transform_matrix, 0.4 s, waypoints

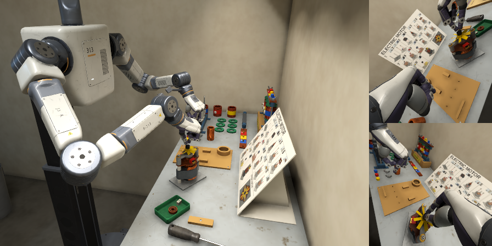R 466 24 186, -12 21 -97, 81 59 3, 0, tips 15 39 125, 17 52 125, 6 44 74, -10 41 66, -21 39 60. L 443 251 162, -3 1 -100, -87 49 3, 0, tips 21 -43 80, 18 -44 123, 6 -44 74, -10 -41 66, -22 -39 60. Base. Camera 668 -846 644, -22 89 -39, 97 24 -1
right matrix: -0.575 0.810 -0.115 0.466 0.782 0.585 0.214 0.024 0.241 0.033 -0.970 0.186; gripper: 0.000; thumb: 0.015 0.039 0.125; index: 0.017 0.052 0.125; middle: 0.006 0.044 0.074; ring: -0.010 0.041 0.066; little: -0.021 0.039 0.060
left matrix: -0.494 -0.869 -0.028 0.443 -0.869 0.494 0.007 0.251 0.008 0.028 -1.000 0.162; gripper: 0.000; thumb: 0.021 -0.043 0.080; index: 0.018 -0.044 0.123; middle: 0.006 -0.044 0.074; ring: -0.010 -0.041 0.066; little: -0.022 -0.039 0.060
base: 0.000 0.000 0.000

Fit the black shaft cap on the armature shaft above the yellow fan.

right matrix: -0.585 0.811 0.013 0.466 0.811 0.584 0.037 0.024 0.022 0.033 -0.999 0.184; thumb: 0.016 0.045 0.122; index: 0.018 0.047 0.124; middle: 0.006 0.044 0.071; ring: -0.010 0.041 0.063; little: -0.021 0.039 0.057
left thumb: 0.021 -0.044 0.080; index: 0.018 -0.046 0.123; little: -0.022 -0.039 0.059
